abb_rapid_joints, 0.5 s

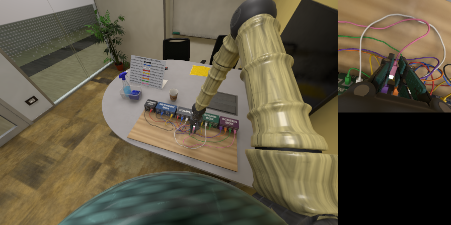R joints 117 12 3 112 -62 -9 79, 627 -277 84, 0 -1 -100, 45 89 0, 14. Torso joints 791. Camera 128 -13 887, 65 -10 -75, -15 -99 0
MoveAbsJ [116.9,11.8,2.8,111.8,-61.7,-9.3,79.0], vmax, fine, tool0;
g_MoveTo 13.9;
Set_torso [791.3];

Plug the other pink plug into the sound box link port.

MoveAbsJ [120.0,28.2,-1.4,110.4,-65.8,-14.2,66.4], vmax, fine, tool0;
g_MoveTo 0.3;
